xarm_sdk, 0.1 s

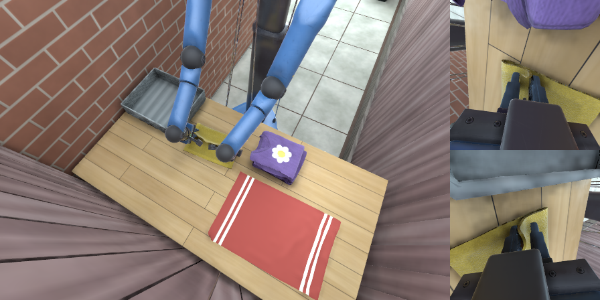R 475 -113 29, -54 -6 -84, -83 -9 54, 20. L 450 117 30, -53 -5 -84, 84 9 -54, 20. Base. Camera 846 314 977, -35 -23 -91, -50 87 -3
right.set_servo_cartesian([475.3, -113.1, 28.7, 147.0, 0.0, -83.9])
right.set_gripper_position(182)
left.set_servo_cartesian([450.1, 117.5, 29.8, -147.6, -0.3, 96.2])
left.set_gripper_position(184)
base.move(0.0, 0.0, 0.0)

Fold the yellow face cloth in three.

right.set_servo_cartesian([486.1, -111.7, 31.7, 149.5, -0.1, -83.9])
left.set_servo_cartesian([460.9, 118.8, 31.7, -149.5, -0.2, 96.2])
base.move(0.0, -0.1, 0.0)
